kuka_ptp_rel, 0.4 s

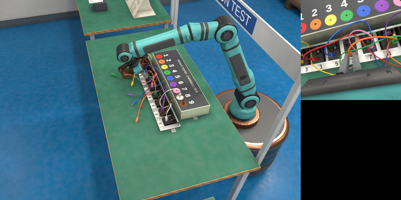R joints 4 22 85 -6 105 -10, 746 -69 871, -53 -6 -85, -11 99 0, 11. Base. Camera 925 1175 1962, -11 -68 -72, -99 17 0

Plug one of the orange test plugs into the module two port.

PTP_REL {A1 0.19, A2 -1.17, A3 2.02, A4 -0.08, A5 -0.86, A6 -0.09}
GRIP(0.0)
